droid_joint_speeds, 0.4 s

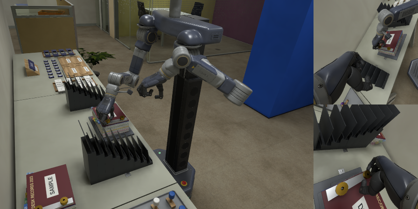R joints -8 23 -38 91 9 -74 10, 444 84 93, 0 -1 -100, 78 62 -1, 20, tips 17 22 107, 17 71 108, 7 43 73, -10 40 63, -21 39 57. L joints 105 75 -64 128 103 -83 -13, 312 293 317, 0 -1 -100, -81 59 -1, 23, tips 17 -20 106, 17 -73 108, 6 -43 74, -10 -40 66, -21 -39 60. Torso joints 624. Base. Camera 745 1070 795, -45 -74 -49, -87 48 6

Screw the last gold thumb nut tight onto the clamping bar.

[0.25, 0.55, -0.09, -0.68, 1.70, -0.26, -2.34, 0.79, 0.000, 0.000, 0.000, 0.000, 0.000, 0.000, 0.000, 0.000, 0.000, 0.000, -0.001, 0.002, -0.001, 0.003, 0.003, 0.01, 0.00, 0.00, 0.00, 0.00, 0.00, 0.00, 0.76, 0.000, 0.000, 0.000, 0.000, 0.000, 0.000, 0.000, 0.000, 0.000, 0.000, 0.000, 0.000, 0.000, 0.000, 0.000, 0.000, 0.000, 0.000, 0.000]
